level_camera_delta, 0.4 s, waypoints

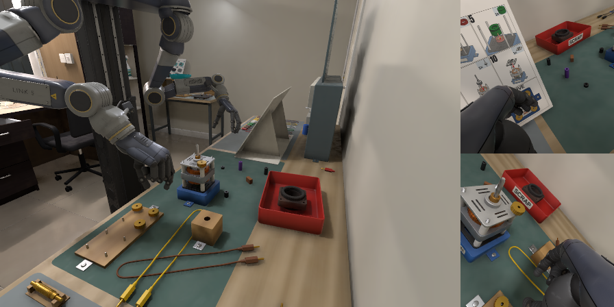R -177 293 494, 0 100 0, 100 0 -6, 20, tips 15 23 124, 15 71 126, 6 44 73, -10 40 65, -21 39 59. L -24 299 1014, -24 91 -35, -82 0 57, 95, tips 15 8 124, 21 -101 126, 4 -102 125, -13 -102 121, -28 -100 105. Base. Camera 1202, 1 39 92, 100 -2 0

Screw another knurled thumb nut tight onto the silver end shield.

R465546469500472499500t500500501i500500500m500500502r500500500l500500500 L500500500500500500499t500500500m500500500r500500500l500499500 B500500500
